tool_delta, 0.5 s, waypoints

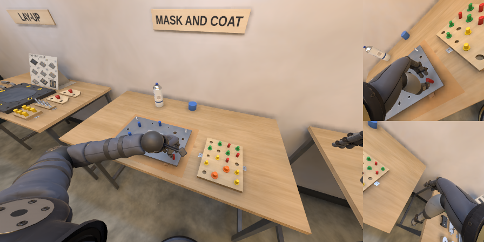R 478 316 193, 0 100 0, 31 0 95, 96, tips 15 -12 123, 21 106 124, 4 106 125, -13 107 122, -28 104 102. L -40 521 358, 1 100 0, -39 1 -92, 18, tips 15 -30 124, 24 -64 126, 6 -64 125, -10 -41 60, -22 -40 54. Base. Head 18 41. Camera 594, 0 66 75, 100 0 0

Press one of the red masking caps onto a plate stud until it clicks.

R500500500 L502485507500500500501t500500500i499500500m501500500r500501504l500500504 B500500500
